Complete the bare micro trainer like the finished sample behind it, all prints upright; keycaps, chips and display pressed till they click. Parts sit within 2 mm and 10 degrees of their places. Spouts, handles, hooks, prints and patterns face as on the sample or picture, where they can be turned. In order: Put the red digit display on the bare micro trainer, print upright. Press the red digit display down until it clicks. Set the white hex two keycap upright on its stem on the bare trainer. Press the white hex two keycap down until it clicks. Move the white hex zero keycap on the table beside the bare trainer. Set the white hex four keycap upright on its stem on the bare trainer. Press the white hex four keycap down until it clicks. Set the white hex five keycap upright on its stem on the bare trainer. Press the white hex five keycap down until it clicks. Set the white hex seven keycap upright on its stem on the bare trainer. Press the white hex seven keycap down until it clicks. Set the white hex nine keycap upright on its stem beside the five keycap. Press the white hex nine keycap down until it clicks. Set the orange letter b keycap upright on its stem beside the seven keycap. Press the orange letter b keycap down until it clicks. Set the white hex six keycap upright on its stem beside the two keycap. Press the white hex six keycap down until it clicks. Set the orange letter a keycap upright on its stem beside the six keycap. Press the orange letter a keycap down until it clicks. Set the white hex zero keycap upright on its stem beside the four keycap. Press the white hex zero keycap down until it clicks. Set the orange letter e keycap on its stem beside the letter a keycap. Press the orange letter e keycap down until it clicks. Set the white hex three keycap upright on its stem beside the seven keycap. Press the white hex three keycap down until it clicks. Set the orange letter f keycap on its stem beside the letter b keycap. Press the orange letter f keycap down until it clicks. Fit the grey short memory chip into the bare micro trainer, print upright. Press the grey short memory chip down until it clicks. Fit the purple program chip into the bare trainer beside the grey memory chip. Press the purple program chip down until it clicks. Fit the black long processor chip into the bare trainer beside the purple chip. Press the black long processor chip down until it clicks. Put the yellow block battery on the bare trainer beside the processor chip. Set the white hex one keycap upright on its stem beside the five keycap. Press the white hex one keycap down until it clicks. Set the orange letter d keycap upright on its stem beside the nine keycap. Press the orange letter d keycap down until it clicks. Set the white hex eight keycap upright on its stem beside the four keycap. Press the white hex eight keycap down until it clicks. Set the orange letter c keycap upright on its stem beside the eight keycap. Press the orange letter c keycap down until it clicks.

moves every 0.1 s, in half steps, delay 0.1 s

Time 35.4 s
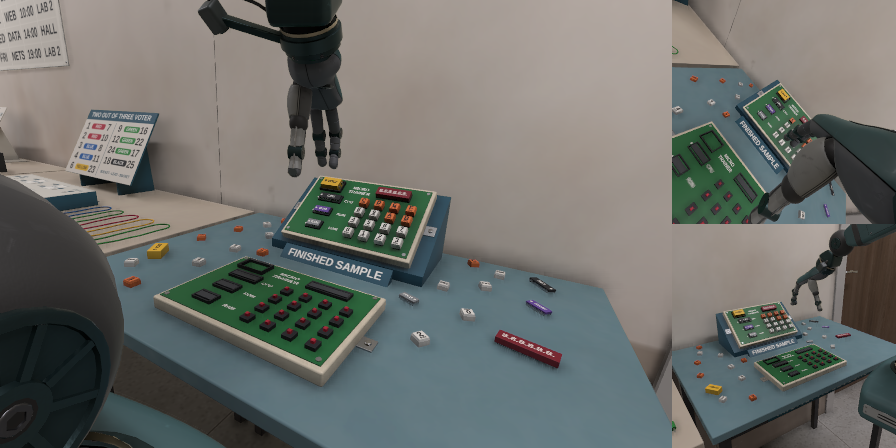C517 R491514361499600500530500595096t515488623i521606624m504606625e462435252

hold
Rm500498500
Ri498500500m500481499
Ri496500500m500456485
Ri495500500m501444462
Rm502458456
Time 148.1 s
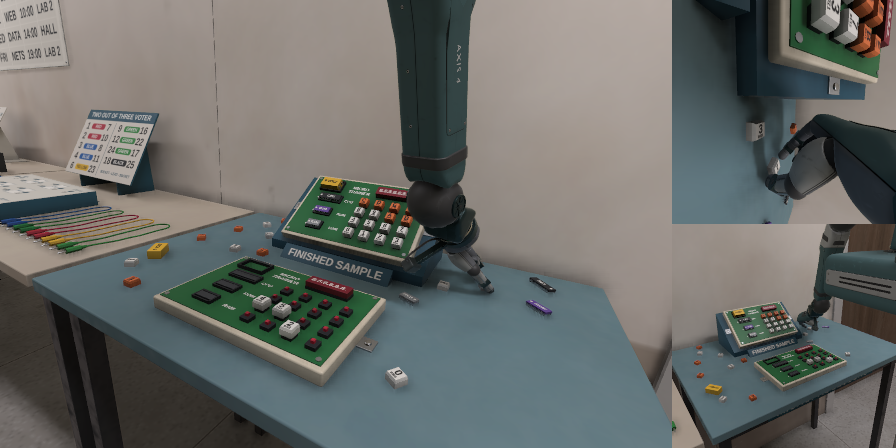C517 R568566385566574492512500599015t515526624i515568626m506544574e508443338

R503500499501502503500t500505500i500494500
Rt500504500i501494500
R500500500t500504500i501494500
R500498500499502502500t500502500
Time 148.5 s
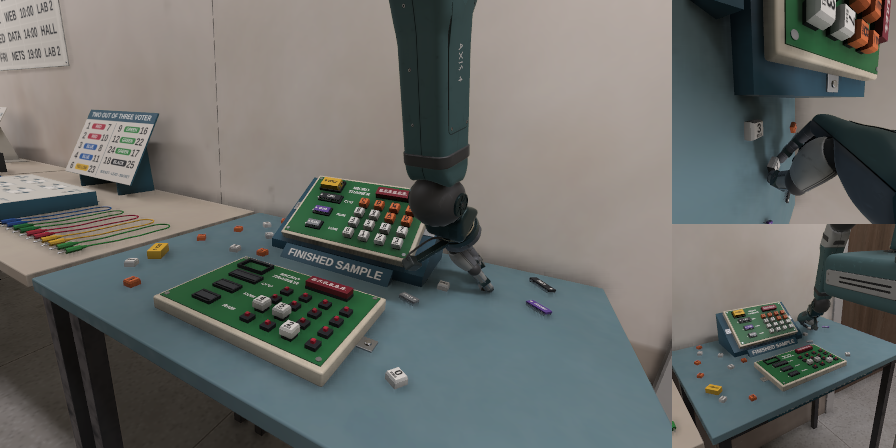C517 R569566385565575491514500599006t515531624i516561626m506544574e508442338

R502498501501506512500t500500499i500498499m500500499
R504500502505516522500
R508498502512532539500m500500498
R511498501519550553500
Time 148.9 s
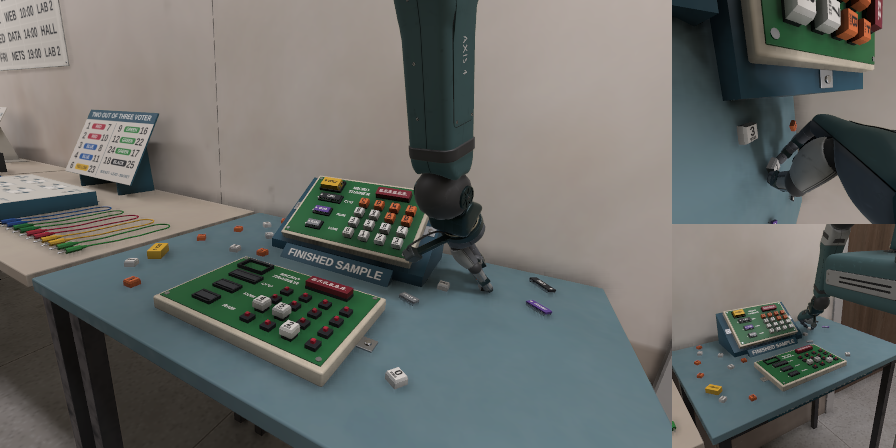C517 R569566385556582488521499598007t515530624i516559626m506544574e509441338

R512496499528568562500
R513498495536584564500
R512498493546592557500
R509500491555596548500
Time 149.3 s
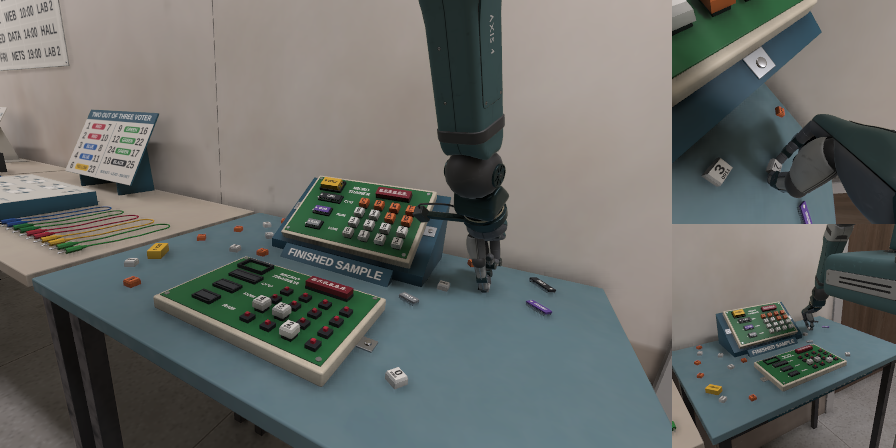C517 R570566385510599492567499575007t515530624i516559625m506544572e511439336

R503502488564596537500
R501504485568590528500
R498506486569576518500
R497506488566560510500
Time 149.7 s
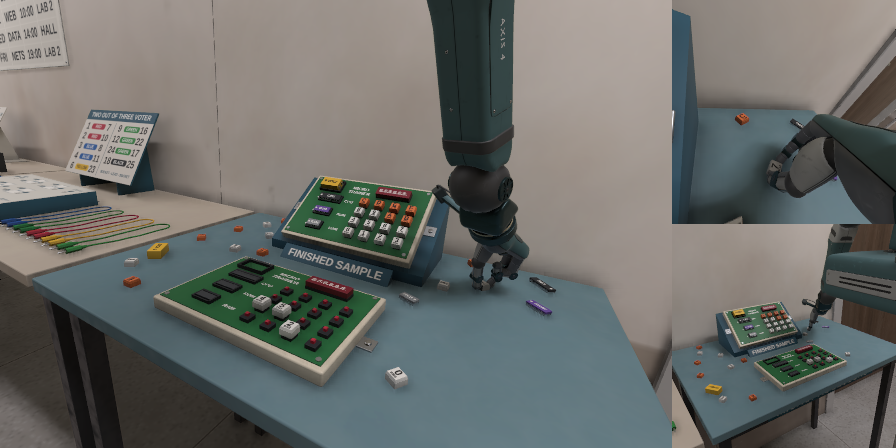C517 R569566384494593536598500518007t515530624i516559625m506544572e513440333

R495506491552542503500
R496504494536526499500
R499502497519512498500
hold
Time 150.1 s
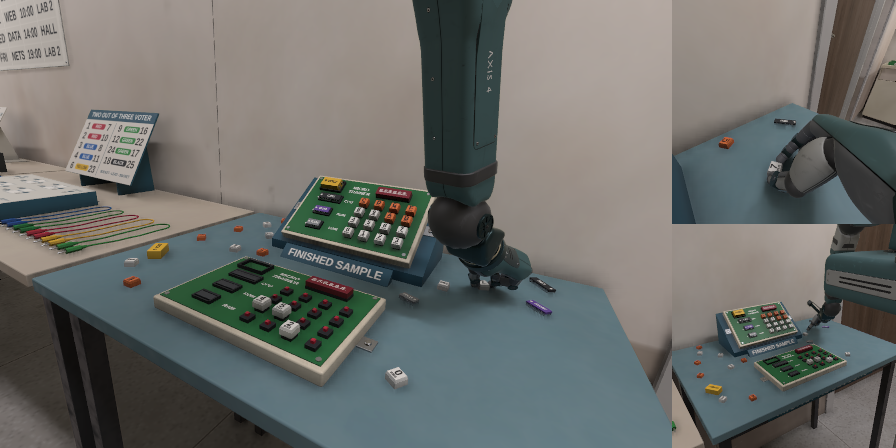C517 R569566383505576564600501491007t515530624i516559625m506544572e513445332

R500500500
hold
hold
R501498503491494500500t500501500i500499500
